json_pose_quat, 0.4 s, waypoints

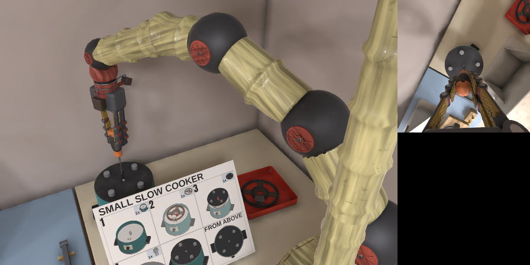R 732 271 305, -1 3 -100, -86 -50 -1, 31. Base. Camera -181 456 976, 71 -37 -59, -48 -87 -4
{"arm": {"position": [0.732, 0.271, 0.305], "rotation": [0.013, -0.866, 0.499, 0.013], "gripper": 0.031}, "base": [0.000, 0.000, 0.000]}

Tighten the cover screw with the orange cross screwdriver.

{"arm": {"position": [0.732, 0.273, 0.301], "rotation": [0.010, -0.988, 0.156, 0.016], "gripper": 0.021}}
